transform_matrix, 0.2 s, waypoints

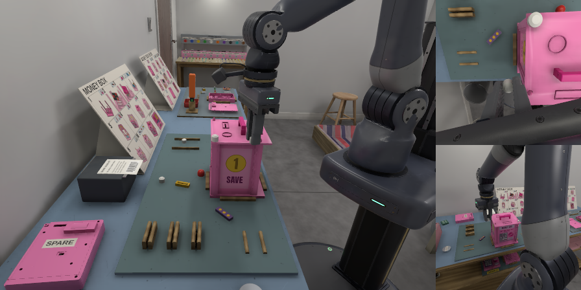R 428 -109 201, 0 0 -100, -27 -96 -1, 16. Base. Camera 797 305 443, -49 -75 -44, -84 53 4
matrix: 0.963 -0.268 0.003 0.428 -0.268 -0.963 0.005 -0.109 0.001 -0.005 -1.000 0.201; gripper: 0.016
base: 0.000 0.000 0.000

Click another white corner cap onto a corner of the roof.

matrix: 0.963 -0.268 -0.004 0.396 -0.268 -0.963 0.002 -0.123 -0.004 -0.001 -1.000 0.214; gripper: 0.009
